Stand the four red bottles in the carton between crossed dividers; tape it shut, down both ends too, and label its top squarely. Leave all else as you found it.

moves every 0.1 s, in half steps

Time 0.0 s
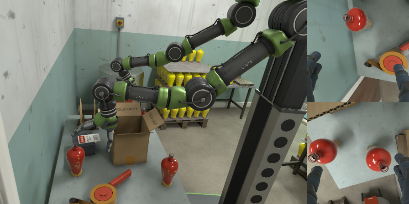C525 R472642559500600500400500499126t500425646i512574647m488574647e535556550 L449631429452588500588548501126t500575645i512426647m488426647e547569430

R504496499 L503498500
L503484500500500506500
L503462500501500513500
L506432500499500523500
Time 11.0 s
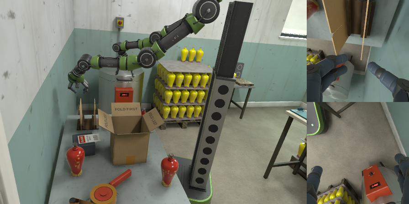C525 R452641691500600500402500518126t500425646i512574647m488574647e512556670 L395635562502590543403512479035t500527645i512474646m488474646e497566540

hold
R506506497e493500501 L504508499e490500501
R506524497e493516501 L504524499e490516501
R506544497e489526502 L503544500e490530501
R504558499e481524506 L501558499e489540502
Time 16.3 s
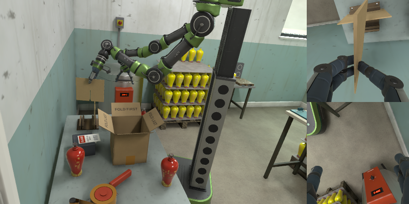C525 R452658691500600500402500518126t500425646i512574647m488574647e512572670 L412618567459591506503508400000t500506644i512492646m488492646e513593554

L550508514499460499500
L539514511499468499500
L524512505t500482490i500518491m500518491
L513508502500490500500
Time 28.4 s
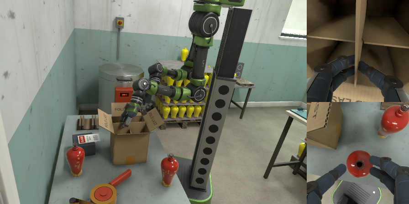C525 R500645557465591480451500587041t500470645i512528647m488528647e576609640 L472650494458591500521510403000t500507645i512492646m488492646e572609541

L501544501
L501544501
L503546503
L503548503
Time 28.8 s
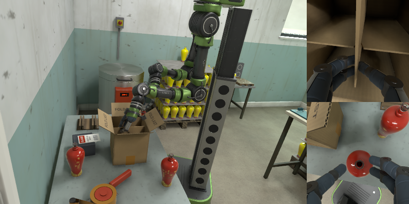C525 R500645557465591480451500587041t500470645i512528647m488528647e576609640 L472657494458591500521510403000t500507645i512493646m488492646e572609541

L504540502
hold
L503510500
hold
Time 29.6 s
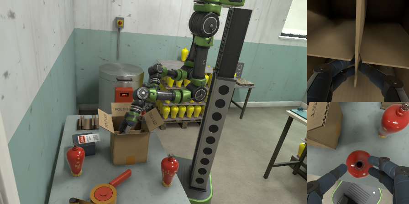C525 R500647557465591480451500587035t500473645i512525647m488525647e576609640 L472662494458591500521510403000t500507645i512492646m488492646e572609541

R499544499t500505500i500494500m500494500 L503440500t500502500i500498500m500498500
R500530500t500505500i500494500m500494500 L501400499501498501500t500503500i500497500m500497500
Rt500505500i500494500m500494500 L503378497503496503500t500503500i500496500m500496500
Rt500505500i500494500m500494500 L500384492505484509500t500513500i500488500m500488500
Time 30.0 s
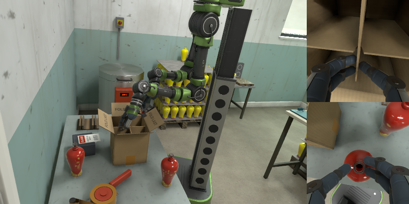C525 R500653557465591480451500587022t500479645i512518647m488518647e576609640 L472650494458591500522511403005t500511645i512489646m488489646e572609541

Rt500505500i500494500m500494500 L500408482511472515500t500519500i500483500m500483500
Rt500505500i500494500m500499500 L498440474513462518500
Rt500499500i500494500 L497458467516456521500t500509500
Rt500501499i500498499m500498499 L497470467516454521500
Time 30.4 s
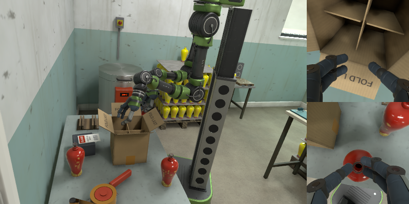C525 R500653557465591480451500587015t500483646i512513648m488516647e576609640 L471637490450587498537519409038t500529645i512473646m488473646e569609540

Rt500509497i500494497m500492497 L500474467514454522500
Rt500516494i500490495m500487495 L503476468514454522500m500499500
Rt500513495i500491496m500490496 L505474466514454522500
Rt500514494i500489495m500489496 L506474465514454522500
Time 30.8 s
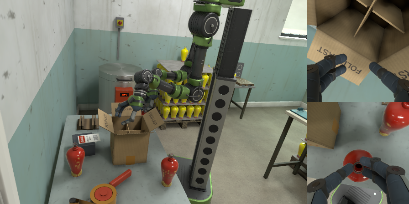C525 R500653557465591480451500587011t500484645i512512647m488514646e576609640 L471633484441580491556532424040t500529645i512472646m488472646e567609540

Rm500488496 L506476462513454521500
R501496501 L509478462513454521500
R501494501t500514494i500489495 L509478462513454521500
Ri500488495m500487495 L512478462513454521500
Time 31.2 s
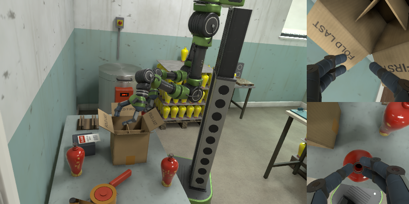C525 R500653557465592480451500587011t500485645i512512646m488514646e576609640 L472629478436574481569545443040t500529645i512472646m488472646e566609539

Rt500515494 L515478463513454521500
Rt500517492i500487494m500486494 L519480461512454519500
Rt500519491i500485493m500484493 L520482463512454519500
L522482461512454519500
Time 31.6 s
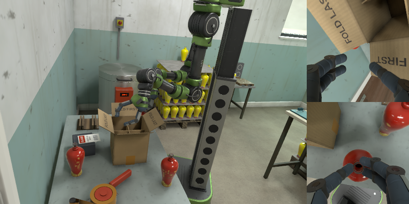C525 R500653557465592480451500587010t500485645i512512646m488513646e576609640 L474626471434568469575556466040t500529645i512472646m488472646e565609539

Rt500518492 L523484463512452519500
L526484463510452520500
L526488466512454519500
L521490476508468515500
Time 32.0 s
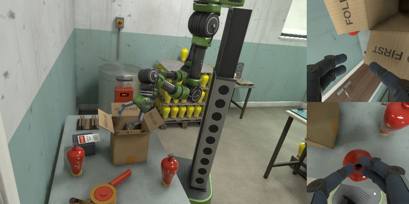C525 R500653557465591480451500587010t500485645i512512646m488513646e576609640 L477624465437564456574566490040t500529645i512472646m488472646e564609538

hold
hold
L503498500
hold
hold
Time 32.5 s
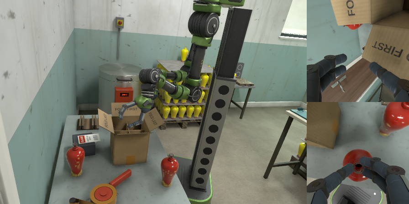C525 R500653557465591480451500587010t500485645i512512646m488513646e576609640 L479623463438563452572569497040t500529645i512472646m488472646e564609538

L512496489503484506500
L521494478508470512500
L531492469510458518500
R504494502 L534492466512454519500
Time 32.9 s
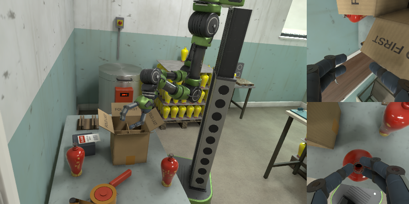C525 R500653557465591480451500587010t500485645i512512646m488513646e576609640 L482623459442561445567573511040t500529645i512472646m488472646e564609538

R504482502 L538494468512452519500
R504464502 L538496468512452519500
R504438499 L538498471510452518500
R507412496 L540498472510452518500
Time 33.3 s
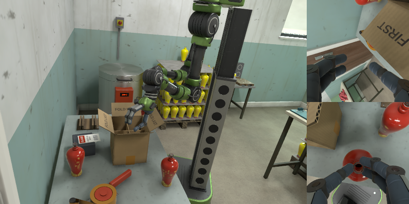C525 R500648557465591480451500587010t500485645i512512646m488513646e576609640 L488622453453559435553578532040t500529645i512472646m488472646e564609538

R516384491 L541500474510452518500
R525366486 L544502474512452519500
R531356480 L544504477512452519500
R534356478 L545506478512452519500
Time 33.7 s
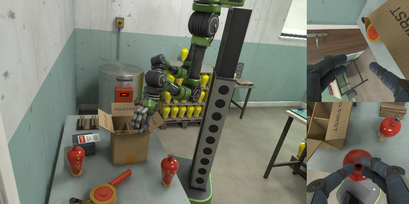C525 R503627554464591480451500587010t500485645i512512646m488513646e573608637 L495623449465559427534580549040t500529645i512472646m488472646e563609538

R534356475 L545506481510452518500
R533358471 L545508481510452518500
R526362457 L545508484510452518500
R520368442 L543510485512452519500
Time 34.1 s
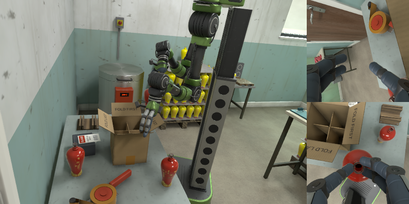C525 R508605549464591480451500587010t500485645i512512646m488513646e567606628 L502625445479561424511579560040t500529645i512472646m488472646e564609538

R513380421 L545512487512452519500
R505394404 L543512488512454519500
R493414388 L544514490512454519500
R485436376 L543514491512454519500
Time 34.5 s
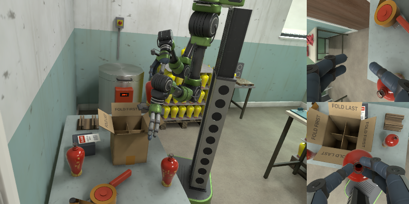C525 R508589533465592481451500587010t500485645i512512646m488513646e557598611 L509627443493565424486575565040t500529645i512472646m488472646e564609538

R476462368 L541514495512452519500
R469486367 L540514496512452519500
R463506366 L541514498512452519500
R462518368 L540514499513454518500
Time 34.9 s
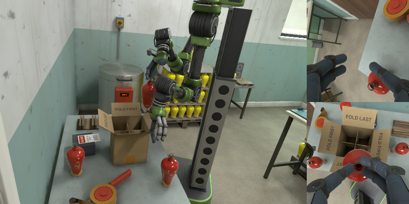C525 R502587511465592481452499587010t500485645i512512646m488513646e551588597 L516630442506570429461567563040t500529645i512472646m488472646e564609539

R460526369 L538516501513454518500
R461530376 L537516502513454518500
R470540404 L534516502512452519500
R481546437 L535514503513452521500
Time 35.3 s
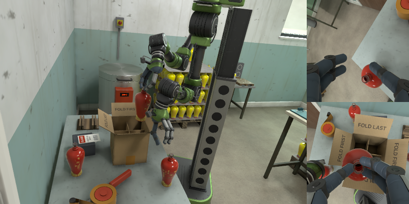C525 R496593491465592481452499587010t500485645i512512646m488513646e548577586 L521633442516576437439558554040t500529645i512472646m488472646e564609539

R492538470 L534514505513454521500
L532514506513454521500
L528514507515454519500
R503498503 L528514507515454519500
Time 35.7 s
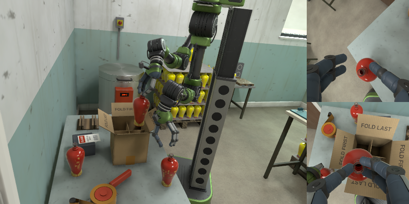C525 R495597489465592481451500587010t500485645i512512646m488513646e548576585 L526636443522583449420546539040t500529645i512472646m488472646e564609539

L525514507515454519500
L524512505513454521500
R503496503499500501500 L521510505513454521500
L519510507514454522500
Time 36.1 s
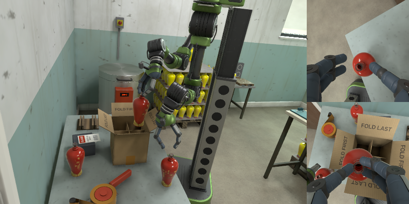C525 R495597488465591480451500587010t500485645i512512646m488513646e548576585 L530639444524589462408534520040t500529645i512472646m488472646e564609539

L518510508516454521500
L518508508516454521500
L517506507516456521500
L515506505514456522500
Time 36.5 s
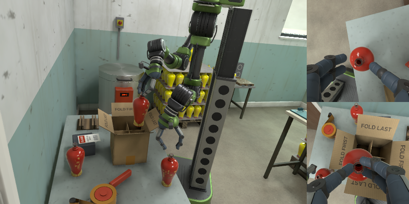C525 R495597489464591480451500587010t500485645i512512646m488513646e548577585 L532640446521595476402521498040t500529645i512472646m488472646e564609538

L512504505514456522500
Rt500517492m500483492 L511502503516456523500
L508500503516456523500
L508500500516456523500
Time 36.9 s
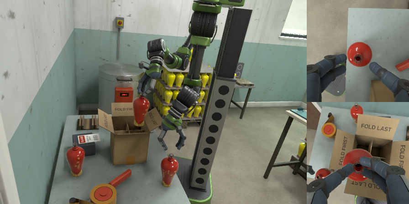C525 R495597489464591480451500587010t500485645i512512646m488513646e548577585 L533641446513599489404510475040t500529645i512472646m488472646e564609537

L507500502516456523500
L507502502516458523500
L507516502512466519500
L504532502509476513500
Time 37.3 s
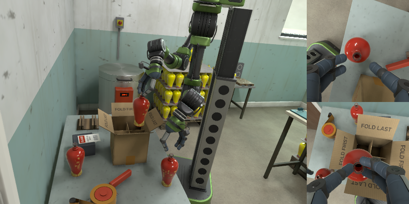C525 R495597488464591480451500587010t500485645i512512646m488513646e548577585 L534643446502600499411501454040t500529645i512472646m488472646e563609537

L504532502
hold
hold
hold
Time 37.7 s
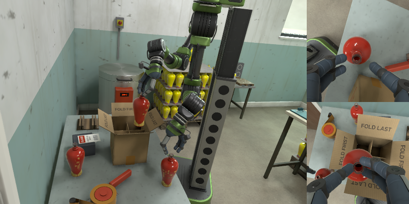C525 R495597489464591480451500587010t500485645i512512646m488513646e548577585 L534646446500600501413500451040t500529645i512472646m488472646e564609538

hold
R504494502
hold
R506494500
hold
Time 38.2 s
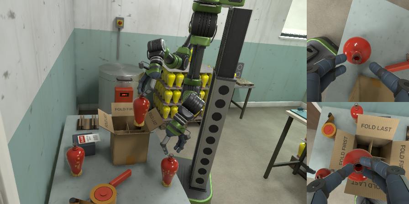C525 R495597488464591480451500587010t500485645i512512646m488513646e548577585 L534646446500600500413500451040t500529645i512472646m488472646e564609538

hold
hold
R507522505501500504500
R510552508501500510500
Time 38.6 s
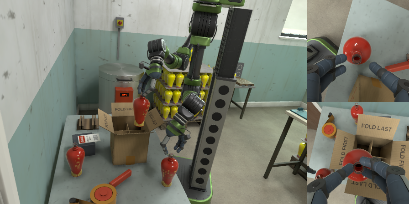C525 R495598488464591480451500587010t500485645i512512646m488513646e548577585 L534646446500600500413500451040t500529645i512472646m488472646e564609538

R510586508502500511500
R508602506
R504604504
R503600503
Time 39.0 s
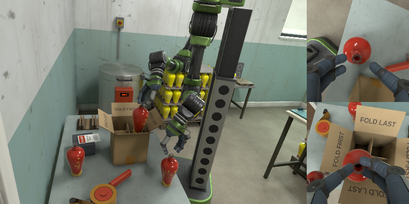C525 R496613489460590481452497587010t500485645i512512646m488513646e551582589 L534646446500600500413500451040t500529645i512472646m488472646e564609538

R503594503
R503588503
R503586503
R503584503
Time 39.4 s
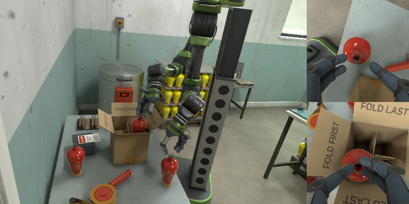C525 R496629489460590481452496587010t500485645i512512646m488513646e552584590 L534646446500600500413500451040t500529645i512472646m488472646e564609538

R506584503
R504580502
R503572503
R503558503
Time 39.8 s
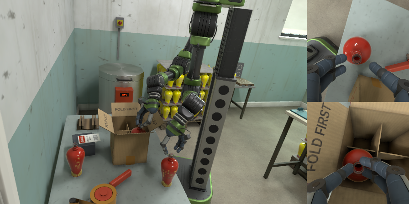C525 R496643489460590481452497587010t500485645i512512646m488513646e552584590 L534646446500600500413500451040t500529645i512472646m488472646e564609538

R503544503
R503532503
R504518502
hold
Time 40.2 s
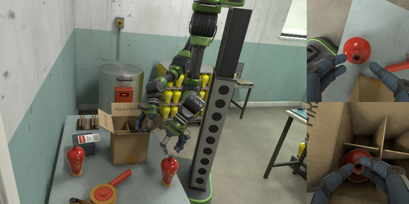C525 R496651489460590481452497587010t500485645i512512646m488513646e552583589 L534646446500600500413500451040t500529645i512472646m488472646e564609538

R504498502
hold
hold
R501496501t500509497i500492497m500491497 L503514503t500496500i500504500m500505500
